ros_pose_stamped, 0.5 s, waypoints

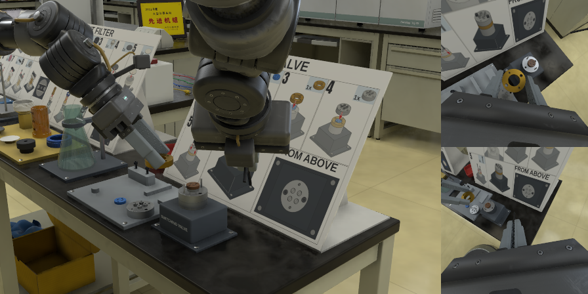R 587 -214 178, 47 53 -71, 76 -65 0, 3. L 571 19 120, 54 -37 -76, -57 -82 0, 47. Base. Camera 194 -764 423, 51 80 -32, 84 -54 0
right_pose: {position: {x: 0.5874, y: -0.2136, z: 0.1776}, orientation: {x: -0.839, y: -0.385, z: -0.350, w: 0.158}}
right_gripper: {position: 0.0032}
left_pose: {position: {x: 0.5706, y: 0.0191, z: 0.1202}, orientation: {x: 0.894, y: -0.280, z: 0.334, w: 0.105}}
left_gripper: {position: 0.0470}
base: {forward: 0.0000, left: 0.0000, turn_left: 0.000}

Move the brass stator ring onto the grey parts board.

right_pose: {position: {x: 0.5874, y: -0.2135, z: 0.1777}, orientation: {x: -0.839, y: -0.385, z: -0.350, w: 0.158}}
right_gripper: {position: 0.0001}
left_pose: {position: {x: 0.5249, y: 0.1374, z: 0.0786}, orientation: {x: 0.894, y: -0.280, z: 0.334, w: 0.105}}
left_gripper: {position: 0.0302}
base: {forward: 0.0001, left: 0.0000, turn_left: 0.000}
